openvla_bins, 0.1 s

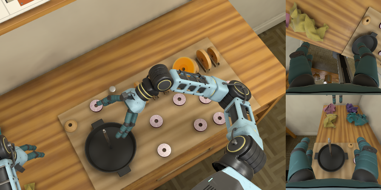R -103 79 1187, -72 60 33, -51 -79 33, 112, tips 19 -66 131, 19 66 131, -19 66 131, -19 -66 131. L -381 230 1120, 2 39 92, 62 -73 29, 112, tips 19 66 131, 19 -66 131, -19 -66 131, -19 66 131. Base. Camera 1408, -2 -39 -92

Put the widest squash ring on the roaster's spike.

140 119 138 133 133 123 255 128 128 128 128 128 128 128 128 128 128 128 128 128 128 128 128 128 128 255 128 128 128 128 128 128 128 128 128 128 128 128 128 128 128
